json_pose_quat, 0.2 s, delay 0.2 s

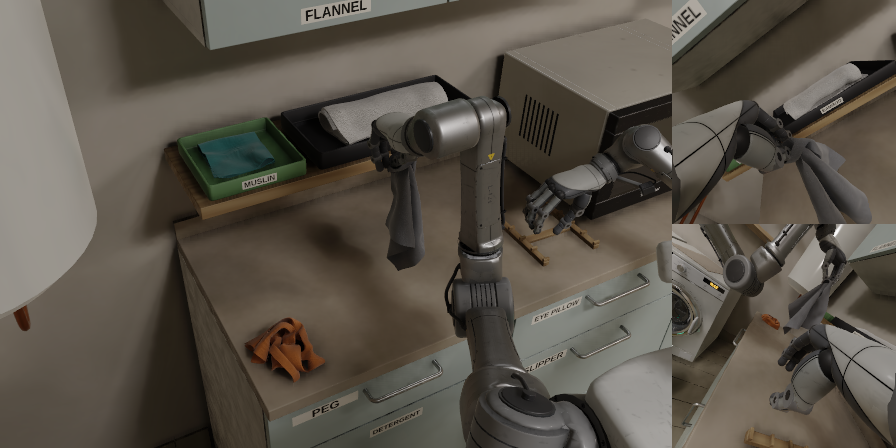R 673 -136 123, -2 37 -93, -6 93 37, 44, tips 14 21 135, 25 81 135, 7 81 136, -12 82 132. L 666 208 337, 32 2 -95, -91 -26 -32, 0, tips 19 -53 131, 29 -63 136, 6 -58 134, -11 -54 131. Base. Camera -330 543 996, 78 -18 -61, -23 -97 -1
{"right": {"position": [0.673, -0.136, 0.123], "rotation": [0.005, 0.031, -0.981, -0.189], "gripper": 0.044, "thumb": [0.014, 0.021, 0.135], "index": [0.025, 0.081, 0.135], "middle": [0.007, 0.081, 0.136], "ring": [-0.012, 0.082, 0.132]}, "left": {"position": [0.666, 0.208, 0.337], "rotation": [0.107, -0.786, 0.597, -0.124], "gripper": 0.000, "thumb": [0.019, -0.053, 0.131], "index": [0.029, -0.063, 0.136], "middle": [0.006, -0.058, 0.134], "ring": [-0.011, -0.054, 0.131]}, "base": [0.000, 0.000, 0.000]}

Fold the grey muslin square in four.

{"right": {"position": [0.673, -0.136, 0.124], "thumb": [0.014, 0.020, 0.135], "ring": [-0.012, 0.081, 0.132]}, "left": {"position": [0.660, 0.155, 0.347], "rotation": [0.096, -0.717, 0.676, -0.142], "thumb": [0.022, -0.080, 0.115], "index": [0.020, -0.038, 0.124], "middle": [0.006, -0.049, 0.129]}}
